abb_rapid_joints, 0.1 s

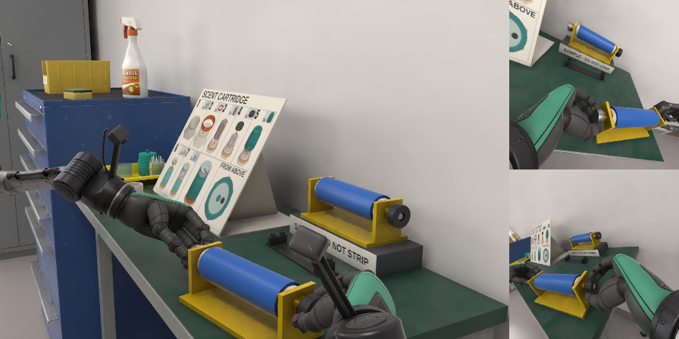R joints -5 36 39 96 112 -74 -15, 439 -404 61, 15 86 -49, 97 -4 24, 29, tips 13 25 124, 23 68 124, 6 70 125, -10 40 60, -21 39 54. L joints 59 28 -74 117 17 -50 119, 455 -157 59, -4 -87 -50, -98 -5 17, 23, tips 16 -26 124, 22 -64 126, 4 -64 125, -12 -58 122, -27 -60 109. Torso joints 149. Base. Camera 5 -769 342, 67 72 -20, 73 -68 0
T_ROB_R: MoveAbsJ [-4.8,36.2,39.2,95.6,112.4,-73.8,-15.1], vmax, fine, tool0;
T_ROB_R: g_MoveTo 29.2;
T_ROB_R: Set_thumb [12.8,24.8,123.9];
T_ROB_R: Set_index [23.3,67.5,124.4];
T_ROB_R: Set_middle [6.0,70.4,125.0];
T_ROB_R: Set_ring [-9.8,40.0,60.1];
T_ROB_R: Set_little [-20.6,39.1,53.8];
T_ROB_L: MoveAbsJ [59.5,27.5,-73.8,117.3,16.7,-49.8,119.3], vmax, fine, tool0;
T_ROB_L: g_MoveTo 23.0;
T_ROB_L: Set_thumb [15.6,-26.2,124.2];
T_ROB_L: Set_index [22.2,-64.4,126.1];
T_ROB_L: Set_middle [4.1,-64.0,125.5];
T_ROB_L: Set_ring [-12.3,-57.8,121.8];
T_ROB_L: Set_little [-27.2,-59.7,109.2];
Set_torso [149.2];
Set_base [0.0,0.0,0.0];

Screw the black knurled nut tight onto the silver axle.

T_ROB_R: MoveAbsJ [-6.1,41.5,37.5,95.8,110.3,-74.0,-5.1], vmax, fine, tool0;
T_ROB_R: g_MoveTo 14.5;
T_ROB_R: Set_thumb [19.8,51.7,115.0];
T_ROB_R: Set_index [22.5,58.4,122.0];
T_ROB_R: Set_middle [5.1,54.5,119.3];
T_ROB_R: Set_ring [-9.9,40.2,58.5];
T_ROB_R: Set_little [-20.5,39.2,52.2];
T_ROB_L: MoveAbsJ [59.4,27.5,-73.8,117.3,16.5,-49.9,119.4], vmax, fine, tool0;
T_ROB_L: g_MoveTo 8.1;
T_ROB_L: Set_thumb [18.9,-53.1,115.1];
T_ROB_L: Set_index [19.9,-42.8,117.7];
T_ROB_L: Set_middle [4.0,-56.5,122.3];
T_ROB_L: Set_ring [-12.3,-57.7,121.8];
T_ROB_L: Set_little [-27.3,-59.6,109.3];
